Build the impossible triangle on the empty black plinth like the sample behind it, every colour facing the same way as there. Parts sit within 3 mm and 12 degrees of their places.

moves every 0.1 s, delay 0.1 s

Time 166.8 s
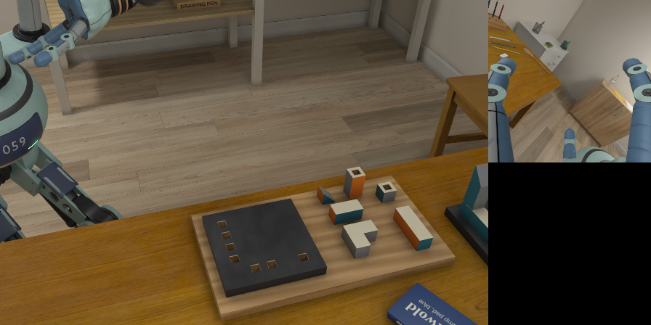C539 R415585431426507433433485573142t500418647i571541647m429541647e400520481

hold
B501501499
B502504497
B505508494
B508512491
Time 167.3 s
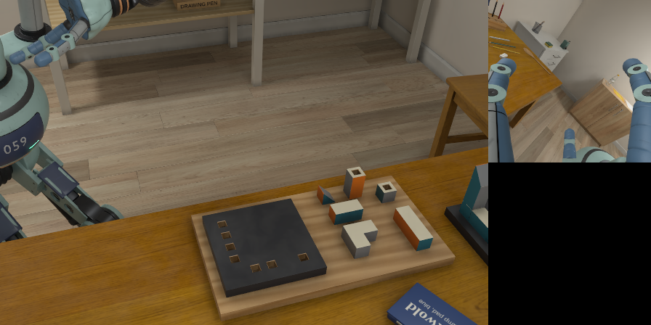C539 R416585431425507434434485573142t500418647i571541647m429541647e401520481

B510515489
B512518486
B514522483
B516525481
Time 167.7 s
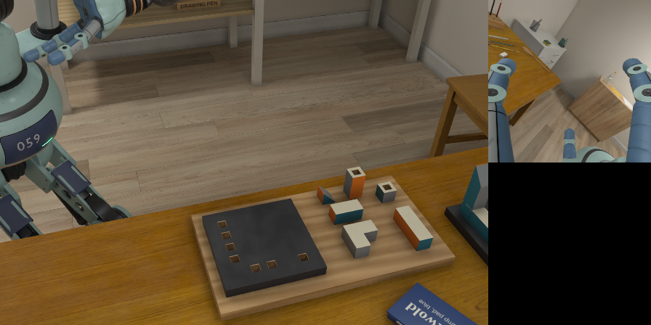C539 R421585433423507437437485576142t500418647i571541647m429541647e407520483

B518528480
B521530478
B522532476
B523534474
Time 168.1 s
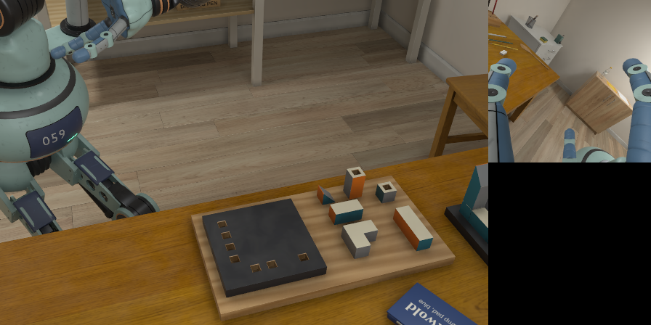C539 R432585435419507442442485580142t500418647i571541647m429541647e420520486

B523535473
B524536472
B525537472
B526537471
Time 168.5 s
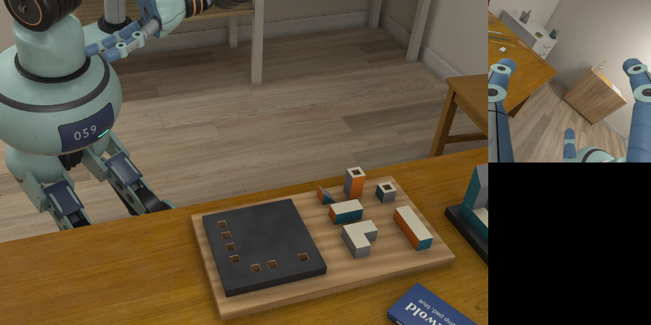C539 R444585437414507449449485584142t500418647i571541647m429541647e437520489

B526537471
B525536472
B524536473
B523535474
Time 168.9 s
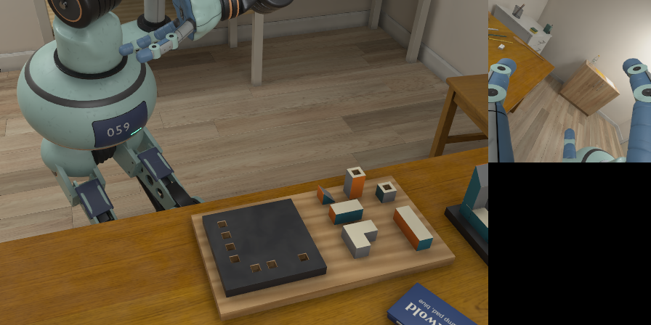C539 R459585437410507458457485589142t500418647i571541647m429541647e459520489

B522533475
B520531476
B519528478
B517526480
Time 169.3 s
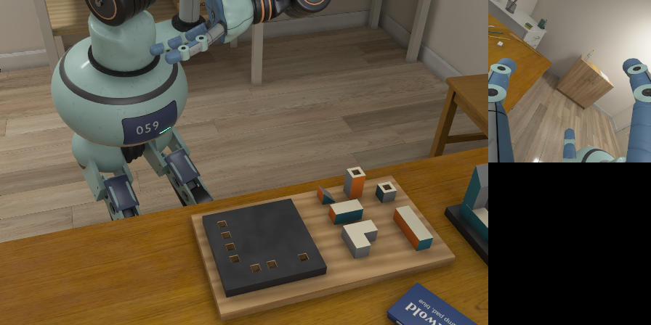C539 R470585437407507464463485592142t500418647i571541647m429541647e471520489

B515523482
B514520485
B512517487
B509514490
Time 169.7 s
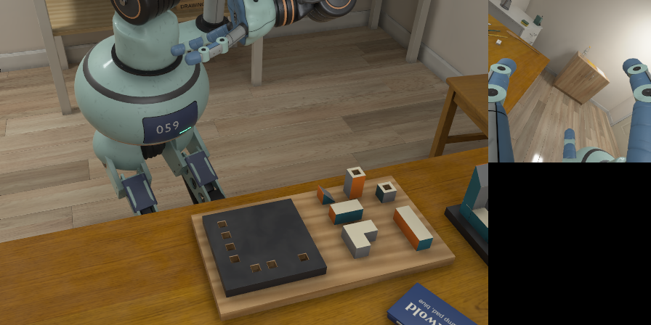C539 R477585436405507469468485594142t500418647i571541647m429541647e482520488

B506510493
B503506496
hold
hold
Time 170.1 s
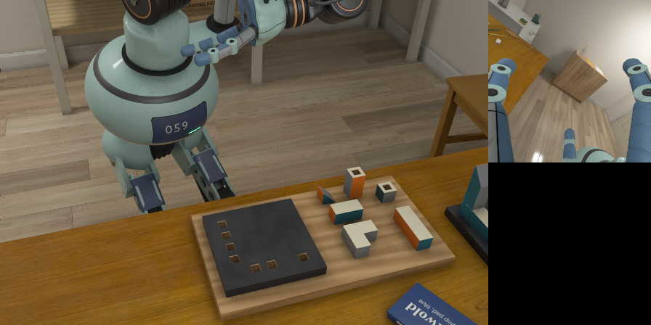C539 R481585436405507471470485594142t500418647i571541647m429541647e487520488

hold
R512502495495502492500t500512500i490494500m510494500
R525504489489506482500
R533506486485510474500t500511500i491495500m509495500
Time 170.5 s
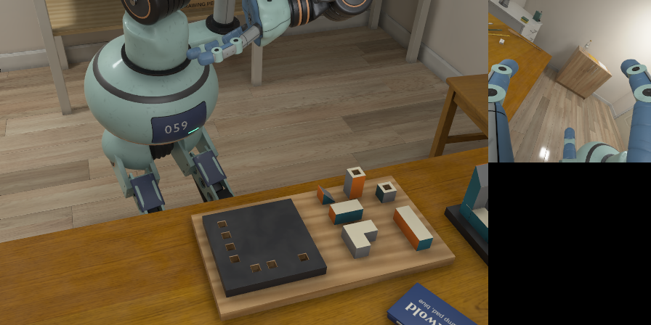C539 R484586435405513472471493596135t500424647i566538647m434538647e487520487

R536507484482513469500t500507499i491495499m509495499
R537506483481517467500t500506500i491495500m509495500
R536506483481520467500t500505500
R535506484481523467500t500506500i496498500m504498500
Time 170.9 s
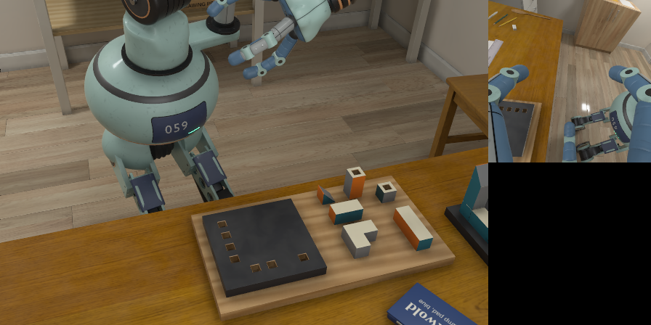C539 R500589428415551485499527596111t500435647i554531647m446531647e489522485

R534507485483525468500t500499500i495497500m505497500
R534507484485528469500t500511501i480488499m520489499
R533507484486530470500t500502500i500500499m500500499
R533507484489533472500t500510500i493496500m507496500
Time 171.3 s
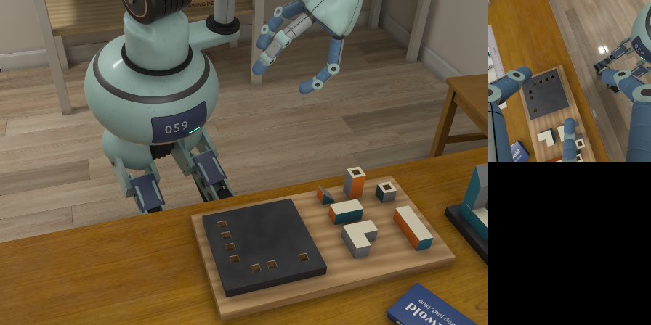C539 R517593422444583497551537578089t500441647i543525647m457525647e489524482

R533507485492535473500t500498499i510506500m490506500
R535509483494537474500
R535509483497538475500m493504500
R536510483501539476500t500498500
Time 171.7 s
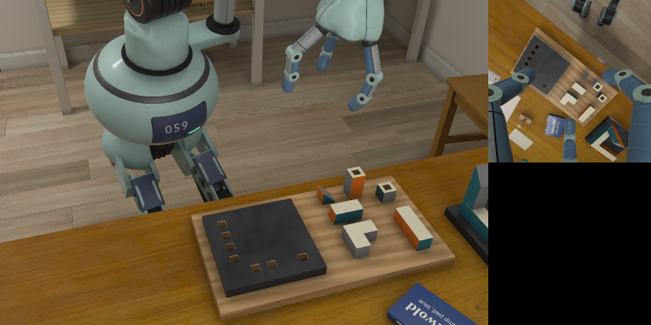C539 R533597415481598507593515534099t500442647i549529647m450529647e488526477

R537510483504539478500
R539511482507539479500
R541512482509540480500
R545513481512538481500
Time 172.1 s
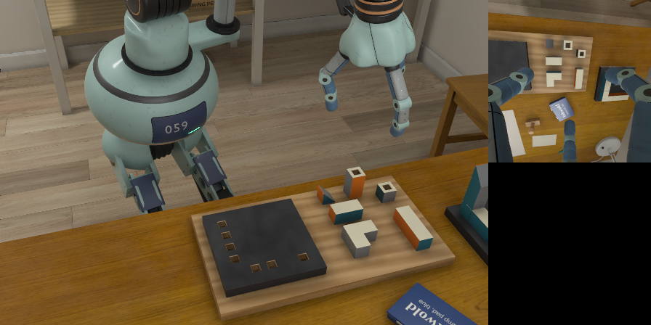C539 R551601408519597515596485475102t500440647i551530647m449530647e488530470

R547514479513534482500
R541513481511526486500
R532510486508518490500
R518506493504509494500
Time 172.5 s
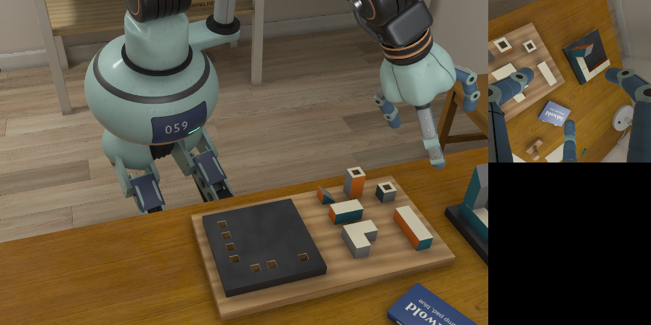C539 R571606400547587516570475433102t500440647i551530647m449530647e492539462

hold
hold
R500500501
hold
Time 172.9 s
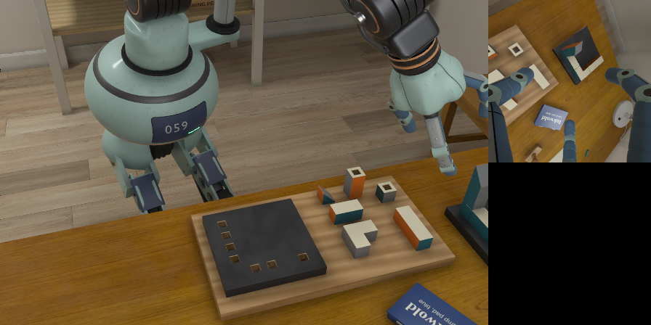C539 R574607399550585515565474429102t500440647i551530647m449530647e493541460

hold
R500502500
R500508500e500507499
R500516500e500515499
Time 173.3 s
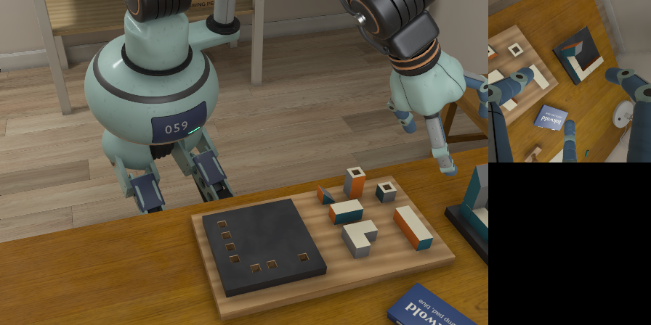C539 R574608399551585515566474429102t500440647i551530647m449530647e493541460

R500521500e500521499
R500525499e501522498
R500529499e501523498
R501526499501500500500e501521498
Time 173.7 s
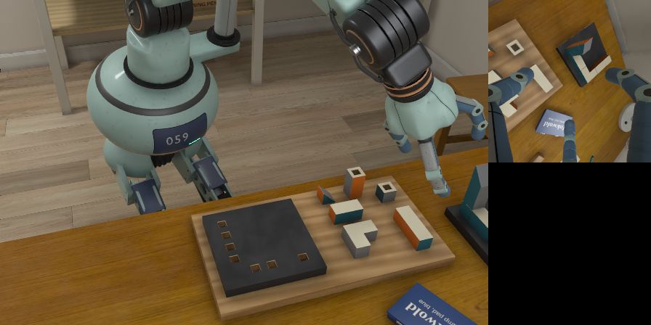C539 R574618399550585515566474429102t500440647i551530647m449530647e494549460

R501520500e501518499
R500516500e500515500
R500517500e500515500
R500516500e500515500
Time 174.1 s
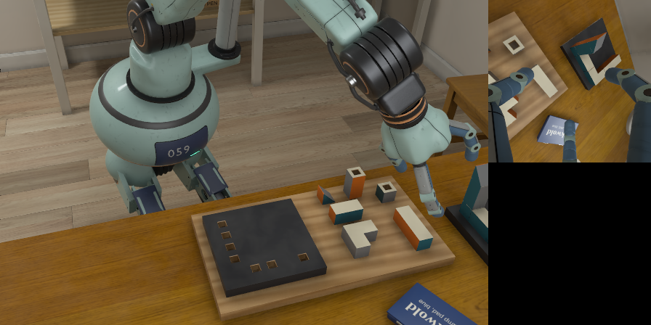C539 R574627399550585516566474429102t500440647i551530647m449530647e494557459

R500515500e499514501
R500515501e499514501
R500516501e499514501
R500515500499500500500e499513501
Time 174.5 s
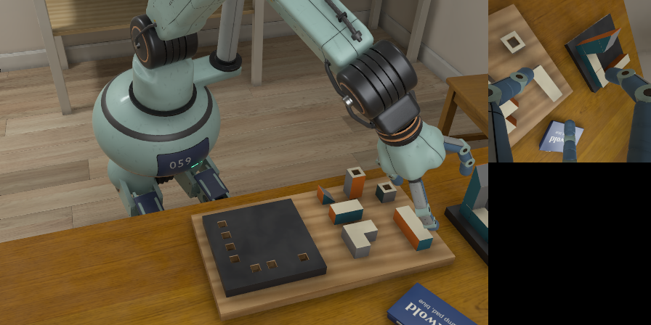C539 R574635399551585516566474429102t500440647i551530647m449530647e494564459

R499510500e499511502
R499504501500500500500
hold
hold
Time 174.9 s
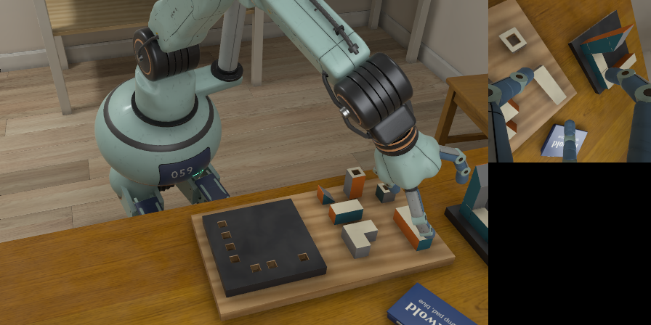C539 R574638399551585515565474429102t500440647i551530647m449530647e494568460

hold
hold
R503490502
R505482505
R507496507500499499500
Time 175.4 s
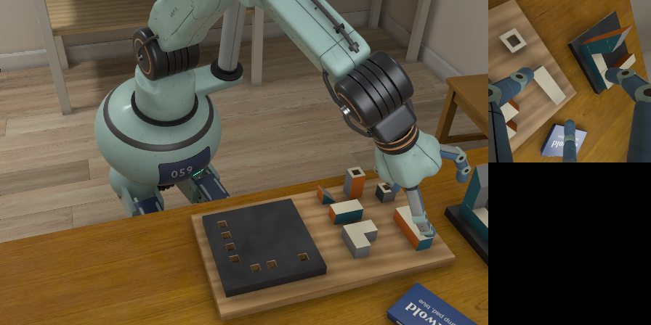C539 R575636399551585515565474429102t500440647i551530647m449530647e494568460

R507515507
R504515504501499500500
hold
hold
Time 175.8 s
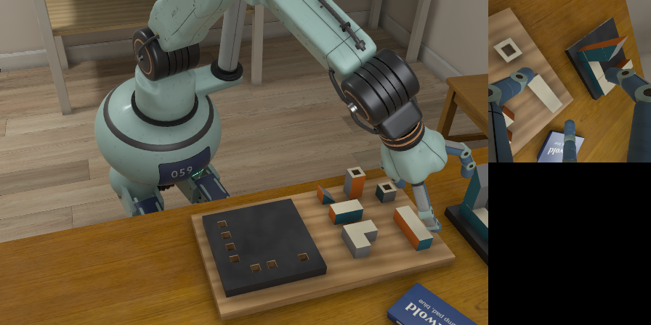C539 R577638402551585516566474430102t500440647i551530647m449530647e495568461

R500500500
R500502500
R500507499
R500514498
